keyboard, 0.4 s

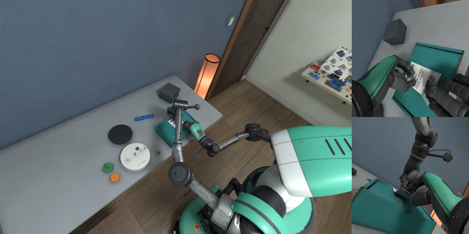R 172 804 575, -54 57 62, -36 -82 44, 0, tips 15 42 123, 23 51 125, 6 52 125, -10 43 56, -22 42 51. L 122 816 624, 3 98 -21, 12 -22 -97, 13, tips 15 -33 124, 23 -60 125, 6 -61 125, -10 -41 66, -22 -39 60. Base. Camera 904, 12 78 62, 99 -15 0

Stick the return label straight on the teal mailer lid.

R> thumb -2 -16 6 index 2 11 5 middle 1 10 4 L> r1 index 1 -2 1
